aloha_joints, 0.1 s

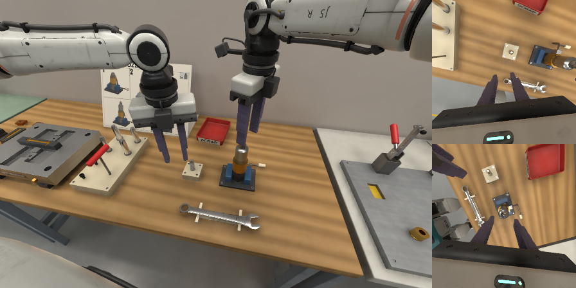R joints 118 -14 -121 47 -44 85 159, 514 73 206, -1 0 -100, 95 -31 -1, 56. L joints 116 55 -107 114 105 -88 -92, 408 240 164, 0 -1 -100, 52 -86 1, 36. Torso joints 374. Camera 148 30 499, 69 25 -68, 35 -94 0
[2.022, 0.951, -1.869, 1.990, 1.839, -1.529, -1.604, 0.28, 2.065, -0.241, -2.119, 0.827, -0.766, 1.481, 2.773, 0.44, 0.374]

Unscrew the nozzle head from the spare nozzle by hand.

[2.013, 1.016, -1.828, 1.907, 1.830, -1.614, -2.073, 0.28, 2.021, -0.261, -2.138, 0.841, -0.786, 1.420, 2.803, 0.44, 0.374]
